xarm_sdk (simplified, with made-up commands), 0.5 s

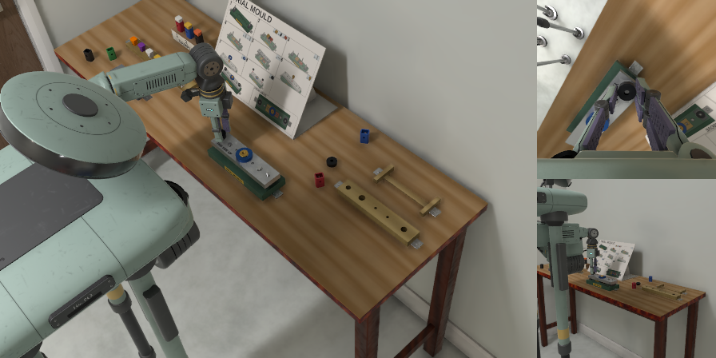R 578 282 82, -1 0 -100, 78 62 -1, 28. Base. Camera -108 -880 1437, 37 53 -76, 75 -66 -9
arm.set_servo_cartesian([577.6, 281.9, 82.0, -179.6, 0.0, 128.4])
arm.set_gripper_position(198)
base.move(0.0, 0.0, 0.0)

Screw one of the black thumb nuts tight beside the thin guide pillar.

arm.set_servo_cartesian([578.1, 282.7, 81.9, -180.0, 0.6, 65.8])
arm.set_gripper_position(0)
